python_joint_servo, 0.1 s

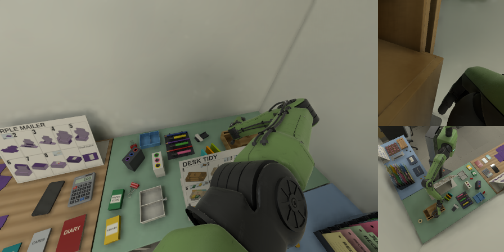R joints -55 82 86 -64 63, 201 -753 101, -50 -77 -40, 85 -52 -8, 20, tips 15 22 124, 15 71 125, 6 44 73, -10 40 66. Torso joints 722. Base. Head -49 46. Camera 103 -61 698, 46 -52 -72, -75 -66 0
arm.servo_j([-0.953, 1.438, 1.499, -1.125, 1.091])
arm.gripper.move(0.020)
arm.move_thumb(0.015, 0.022, 0.124)
arm.move_index(0.015, 0.071, 0.125)
arm.move_middle(0.006, 0.044, 0.073)
arm.move_ring(-0.010, 0.040, 0.066)
torso.move(0.722)
base.move(0.000, 0.000, 0.000)
head.move(-0.851, 0.800)

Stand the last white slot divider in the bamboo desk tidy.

arm.servo_j([-0.947, 1.432, 1.498, -1.125, 1.083])
arm.move_index(0.015, 0.072, 0.125)
arm.move_middle(0.006, 0.044, 0.075)
arm.move_ring(-0.010, 0.041, 0.066)
torso.move(0.725)
